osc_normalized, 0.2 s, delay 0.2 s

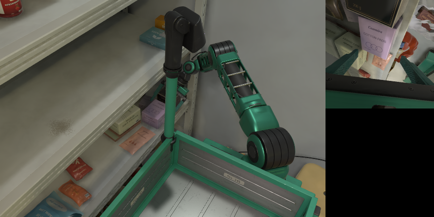R 609 571 122, -50 33 -80, -4 -93 -36, 128. Camera -528 -120 1343, 63 38 -68, 53 -85 2

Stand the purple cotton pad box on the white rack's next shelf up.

[-0.012, 0.068, -0.083, -0.112, 0.003, -0.009, -1.00]
